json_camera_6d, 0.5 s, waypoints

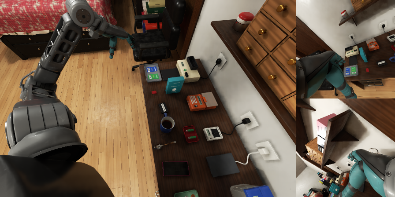R 365 501 269, -41 -80 43, 91 -35 22, 96, tips 15 -25 116, 21 118 116, 4 119 118, -13 119 114. L -122 -223 590, 0 49 87, -85 46 -26, 96, tips 15 12 123, 21 -106 124, 4 -106 125, -13 -107 122. Base. Camera 789, 0 -50 -87
{"right": {"position": [0.365, 0.501, 0.269], "rotation": [0.022, -0.484, -0.875, 0.911, -0.350, 0.216], "gripper": 0.096, "thumb": [0.015, -0.025, 0.116], "index": [0.021, 0.118, 0.116], "middle": [0.004, 0.119, 0.118], "ring": [-0.013, 0.119, 0.114]}, "left": {"position": [-0.122, -0.223, 0.590], "rotation": [0.527, 0.738, -0.421, -0.850, 0.459, -0.260], "gripper": 0.096, "thumb": [0.015, 0.012, 0.123], "index": [0.021, -0.106, 0.124], "middle": [0.004, -0.106, 0.125], "ring": [-0.013, -0.107, 0.122]}, "base": [0.000, 0.000, 0.000]}

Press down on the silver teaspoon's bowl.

{"right": {"position": [0.365, 0.501, 0.269], "rotation": [0.022, -0.485, -0.874, 0.912, -0.349, 0.216], "gripper": 0.096, "thumb": [0.015, -0.025, 0.116], "index": [0.021, 0.118, 0.117], "middle": [0.004, 0.119, 0.118], "ring": [-0.013, 0.119, 0.114]}, "left": {"position": [-0.121, -0.222, 0.589], "rotation": [0.527, 0.738, -0.421, -0.850, 0.458, -0.261], "gripper": 0.096, "thumb": [0.015, 0.012, 0.123], "index": [0.021, -0.106, 0.124], "middle": [0.004, -0.106, 0.125], "ring": [-0.013, -0.107, 0.122]}, "base": [0.004, 0.010, 0.128]}
